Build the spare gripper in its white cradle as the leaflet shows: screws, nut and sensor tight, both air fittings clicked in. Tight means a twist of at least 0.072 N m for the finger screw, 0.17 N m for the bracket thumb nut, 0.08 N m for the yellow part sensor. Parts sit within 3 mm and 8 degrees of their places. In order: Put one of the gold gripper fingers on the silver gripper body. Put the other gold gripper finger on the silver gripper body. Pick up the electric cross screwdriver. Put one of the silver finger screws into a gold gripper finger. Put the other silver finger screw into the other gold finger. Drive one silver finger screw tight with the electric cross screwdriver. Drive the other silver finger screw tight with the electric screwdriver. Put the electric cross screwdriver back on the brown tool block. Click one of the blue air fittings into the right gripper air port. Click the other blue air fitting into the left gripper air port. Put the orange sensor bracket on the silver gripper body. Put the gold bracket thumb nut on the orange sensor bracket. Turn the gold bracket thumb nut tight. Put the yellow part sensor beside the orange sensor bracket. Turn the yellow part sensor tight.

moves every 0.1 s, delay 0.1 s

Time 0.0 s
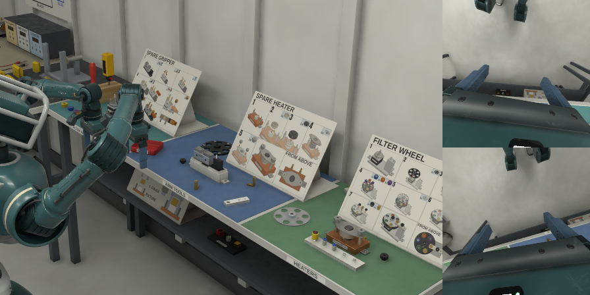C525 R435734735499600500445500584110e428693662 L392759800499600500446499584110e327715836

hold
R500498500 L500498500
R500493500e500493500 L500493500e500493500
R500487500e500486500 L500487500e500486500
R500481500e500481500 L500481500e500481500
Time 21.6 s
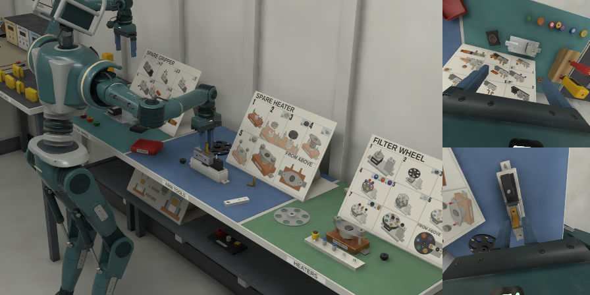C525 R488773843499600499424498435024e444714784 L399722974499600500436499577110e330678999

R500487500
R500482500
R500479500
R500481500
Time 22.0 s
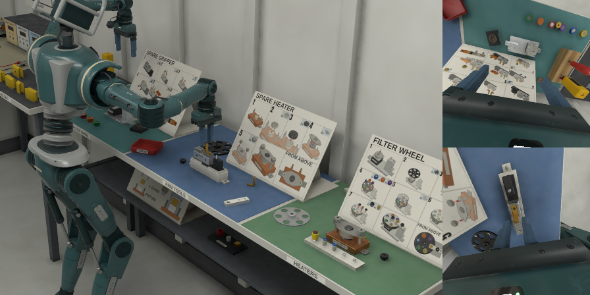C525 R488764843499600499424499435024e444714784 L399722974499600500436499577110e330678999

R501485500
R501492500
R500498500
hold
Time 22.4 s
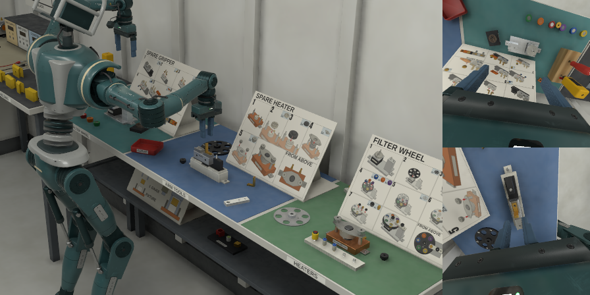C525 R488761844499600499424499435024e445714784 L399722974499600500436499577110e330678999

hold
R508504495500498500504
R518509489500495500500
R528515482501493500500
R536518477501491500500
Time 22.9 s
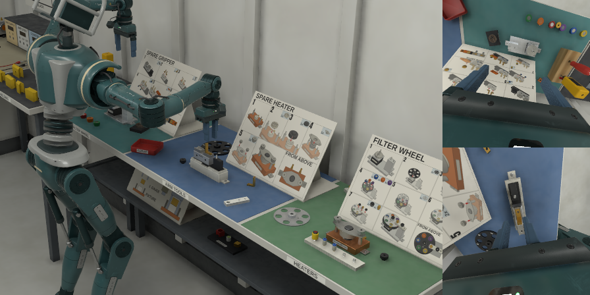C525 R496765839499600499429499430028e445714784 L399722974499600500436499577110e330678999

R539520475500489499500
R540520475500489499500
R540519474500489499500
R540520474501489499500
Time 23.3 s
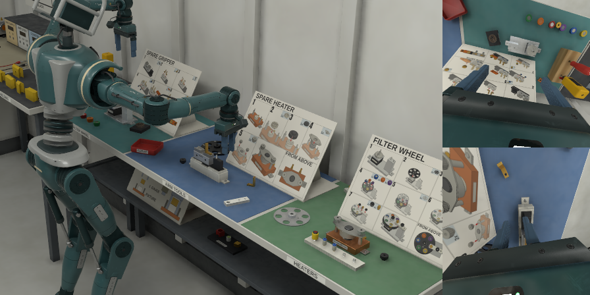C525 R513773828499600500441499419028e450713788 L399722974499600500436499577110e330678999

R540520475501489499500
R539519475500490499500e521495523 Le500499500
R531515480500492499500
R523509486500494499500
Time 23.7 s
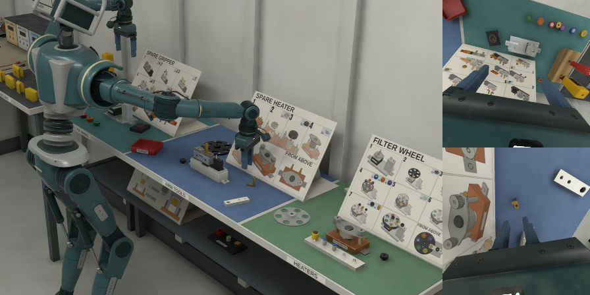C525 R529781817500600501454501411028e458711798 L399722974499600500436499577110e330678999

R511506493
hold
R500500500500500499500
hold
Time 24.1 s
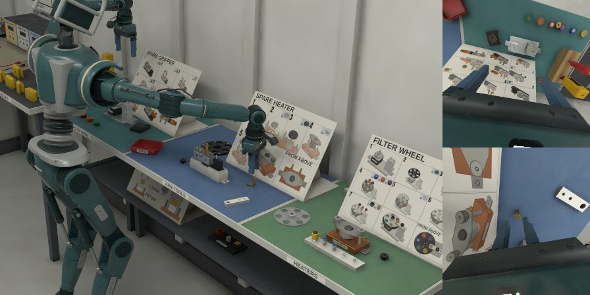C525 R532783816500600501456500410028e460712800 L399722974499600500436499577110e330678999

hold
R501503499
R502506499
R502510498499499500500
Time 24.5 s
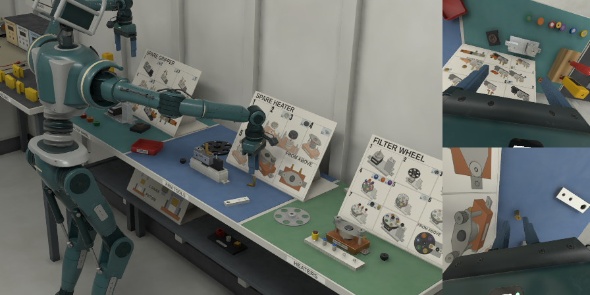C525 R532785815500600500456501410028e461712801 L399722974499600500436499577110e330678999

R501512498
R500514498
R501514499
R500513500
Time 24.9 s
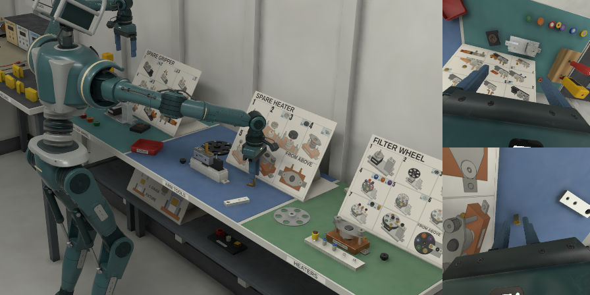C525 R533791815500600500457500410028e462713802 L399722974499600500436499577110e330678999

R500511500
R500508500
R500505500
hold
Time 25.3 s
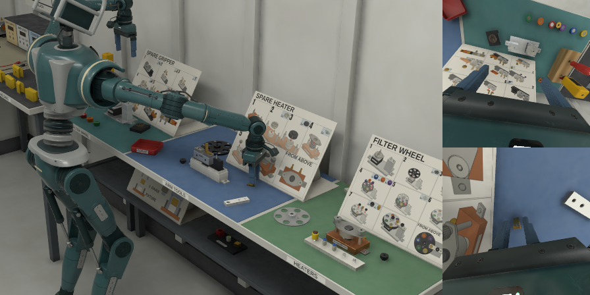C525 R533794814500600500457500410028e462714803 L399722974499600500436499577110e330678999

hold
R500500500500499501472
hold
R500500501500500500500
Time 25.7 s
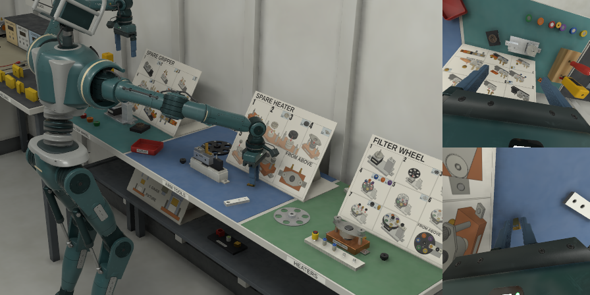C525 R533794814499600500458499409012e463715804 L399722974499600500436499577110e330678999

hold
hold
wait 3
R500497500
R500495500
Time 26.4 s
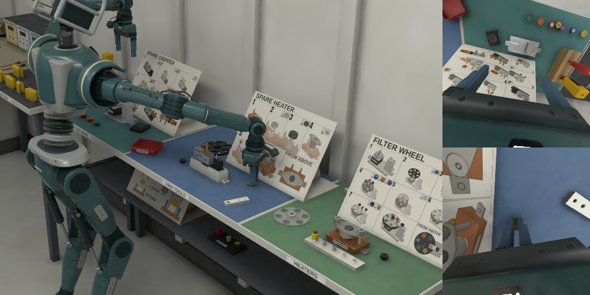C525 R533793815500600500457499410011e462714803 L399722974499600500436499577110e330678999

R500491500
R500488499
R500484499
R500480501
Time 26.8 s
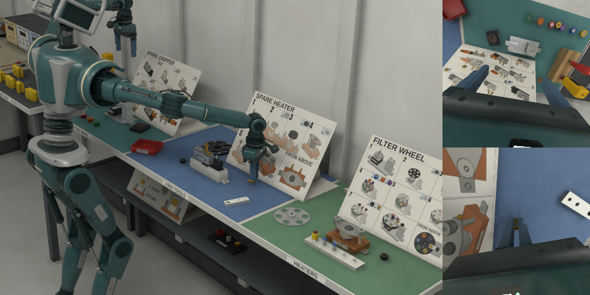C525 R533788814500600500457500410011e462713802 L399722974499600500436499577110e330678999

R497477504500501500500
R493475509500502500500
R488473518500504500500
R484471527500506500500
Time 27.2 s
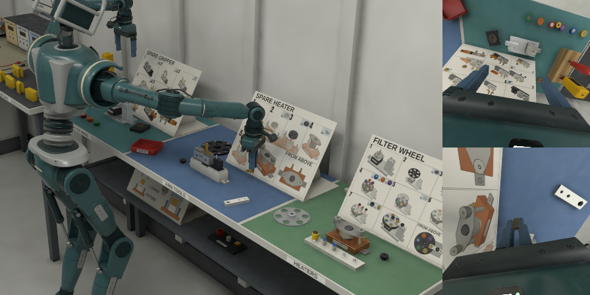C525 R530777819500600500454500411011e459711798 L399722974499600500436499577110e330678999

R479470532500507500500
R476471536500508501500
R474473536500508501500
R472475534500509501500
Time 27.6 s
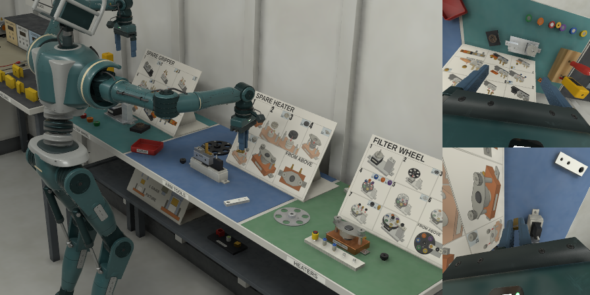C525 R518763836500600499443500418011e456710795 L399722974499600500436499577110e330678999

R466482529501509500500
R460490525501509500500
R454498519501510501500
R451503514500510501500
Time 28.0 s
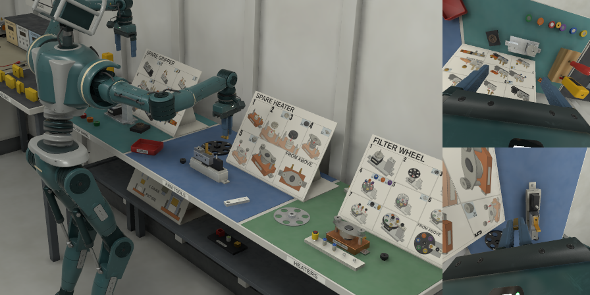C525 R502759845501600500433501426011e452711790 L399722974499600500436499577110e330678999

R453508511500509501500
R459511510501507501500
R470515507501505502500
R481518505500503502500
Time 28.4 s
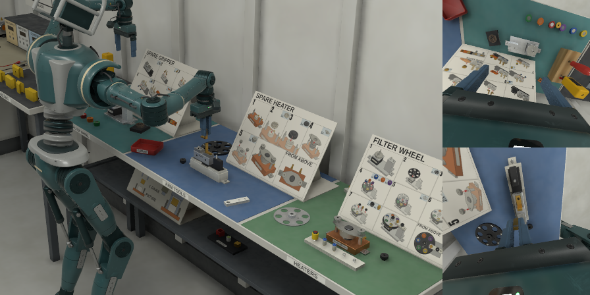C525 R485763849501600500425501434011e446713785 L399722974499600500436499577110e330678999

R492517502500502501500
R498513501e497504499
R499508500
R500502500
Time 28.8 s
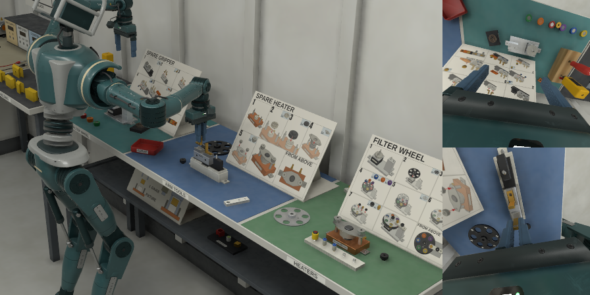C525 R483769850500600500424500435011e446714785 L399722974499600500436499577110e330678999

hold
hold
R501503500
R501505500500499500500
R501506500499499500500
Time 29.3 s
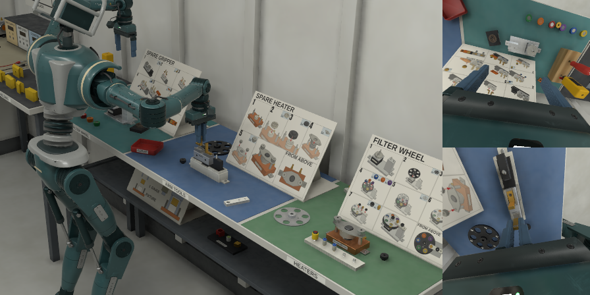C525 R483770850500600500424500435011e446714785 L399722974499600500436499577110e330678999

R500505500
R500503500
hold
hold
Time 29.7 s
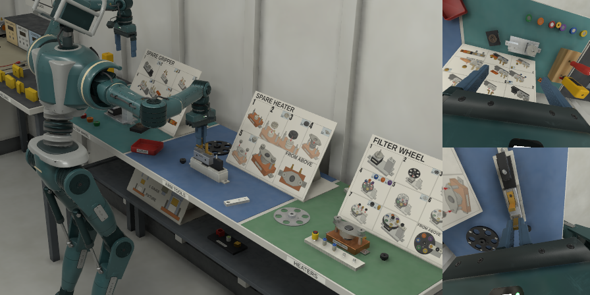C525 R483772850500600499424499435011e446714785 L399722974499600500436499577110e330678999

hold
R500501501
R500502501
R500503500
R500504500
R500505500
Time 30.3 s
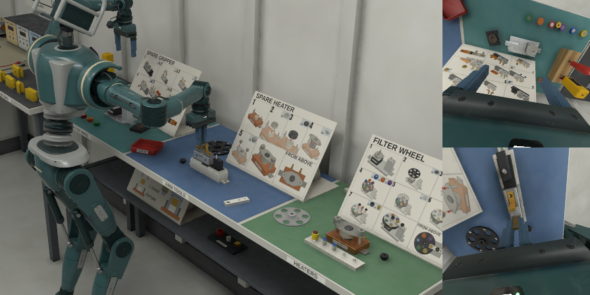C525 R483773850500600499424500435011e446714785 L399722974499600500436499577110e330678999

R500505500
R500503500
R500503500
hold
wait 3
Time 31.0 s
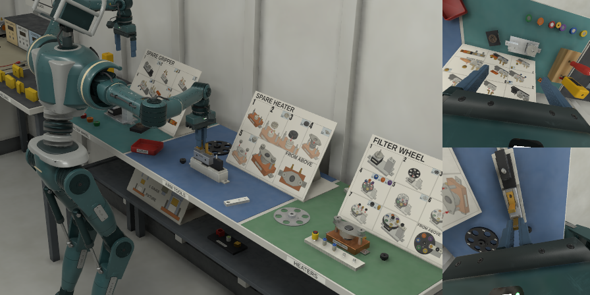C525 R483773850500600499424500435011e446714785 L399722974499600500436499577110e330678999

R500502500
R500501499
R501501498
R502501498
R502501498
R501501498499500500513
hold
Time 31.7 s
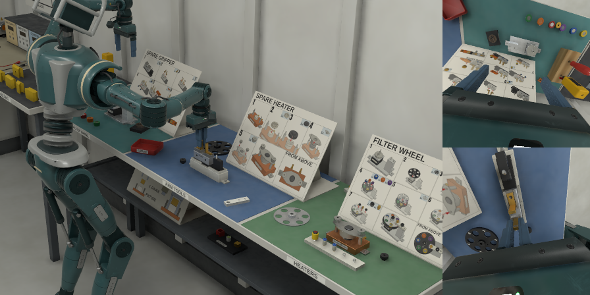C525 R484773849500600499424499435011e446714785 L399722974499600500436499577110e330678999

hold
hold
hold
R500498500
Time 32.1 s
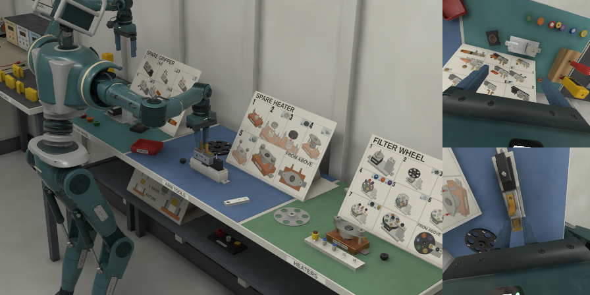C525 R484774849500600499424499435024e446714785 L399722974499600500436499577110e330678999

R500496500
R500491500
R500487500
R500482501
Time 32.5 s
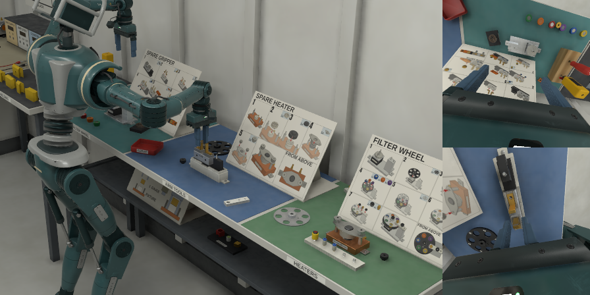C525 R484769849500600498424499435024e446714785 L399722974499600500436499577110e330678999

R500479501
R501480500
R500485500
R500492500
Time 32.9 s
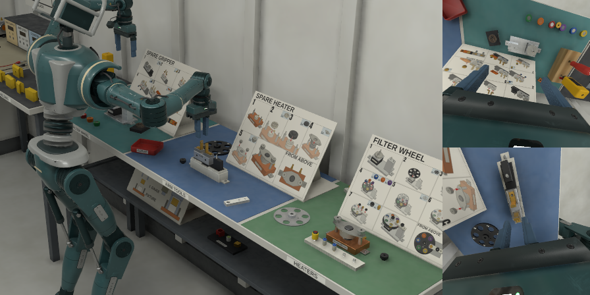C525 R484762849500600499424499435024e446714785 L399722974499600500436499577110e330678999

hold
hold
hold
L498501505500494500460
L495502510500486500460
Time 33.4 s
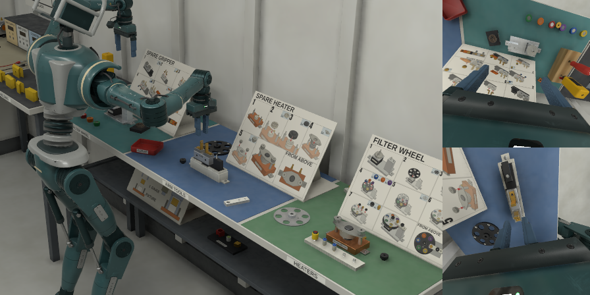C525 R484761849500600499424499435024e446714785 L398722975499600500433499575106e330678999

L492504517500478500460
L490505521500472500500
L489505523500469500500
L489505523500469500500e482503501
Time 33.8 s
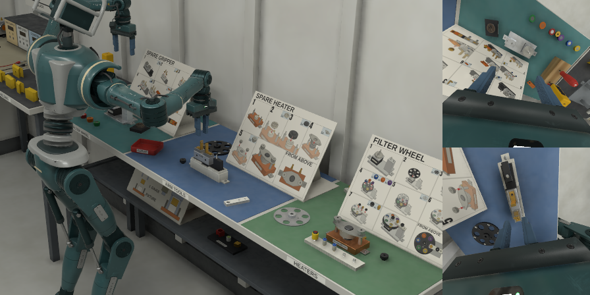C525 R484761849500600499424499435024e446714785 L394724984499600500410499543070e323681999

L490505523500470500500e483502500
L490505523500469500500e484504501
L490505522500469500500e485504501
L489505523500470500500
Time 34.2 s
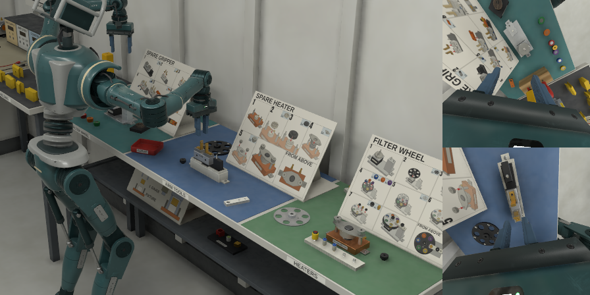C525 R484761849500600499424499435024e446714785 L390726992499600500400499503066e316682999

L489505523500470500500
L489505522500470500500
L490505523501469500500
L490505523501469500500
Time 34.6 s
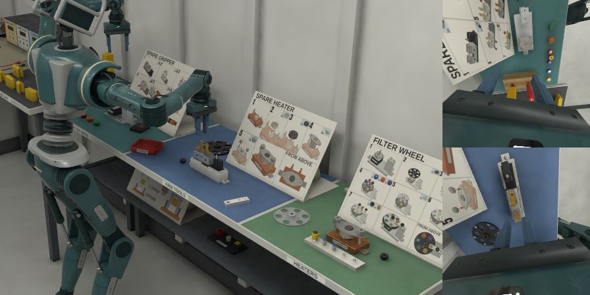C525 R484761849500600499424499435024e446714785 L385729999500600500412500452066e311685999

L490505522500470500500
L489506523500470500500e489503499
L489506523500470500500
L490504523500469499500
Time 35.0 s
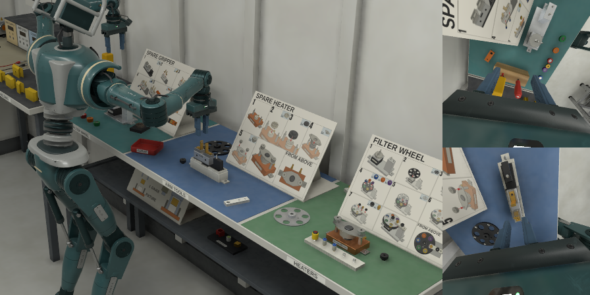C525 R484761849500600499424499435024e446713785 L380731999500600500439500421066e306687999

L489505523500469500500
L489505523500469500500
L490505523500470500500
L490506522500470500500e495502499
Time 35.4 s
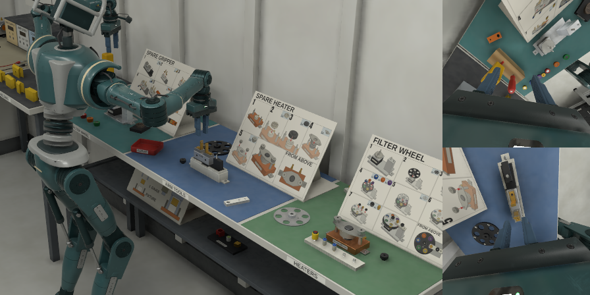C525 R484761849500600499424499435024e446713785 L375733999500600500482500402066e303690999

L489506522500470500500e495502499
L489504523500469500500e496502499
L489505523500469500500e498502500
L490505522500471500500e498502500
